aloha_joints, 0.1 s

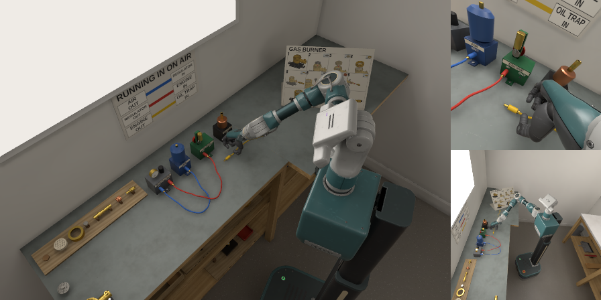R joints 87 73 -121 107 -146 33 -89, 521 -311 35, 8 23 -97, 96 -28 1, 14, tips 17 27 106, 18 67 107, 6 43 74, -10 40 66, -21 40 59. Torso joints 757. Base. Camera 74 571 1227, 30 -56 -77, -89 -45 -3
[1.526, 1.280, -2.110, 1.872, -2.553, 0.572, -1.557, 0.14, 0.017, 0.027, 0.106, 0.018, 0.067, 0.107, 0.006, 0.043, 0.074, -0.010, 0.040, 0.066, -0.021, 0.040, 0.059, 0.757, 0.000, 0.000, 0.000]

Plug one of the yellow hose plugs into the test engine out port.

[1.494, 1.272, -2.101, 1.863, -2.593, 0.563, -1.519, 0.15, 0.017, 0.027, 0.106, 0.018, 0.067, 0.107, 0.007, 0.044, 0.074, -0.010, 0.040, 0.065, -0.021, 0.040, 0.059, 0.757, 0.000, 0.000, 0.000]
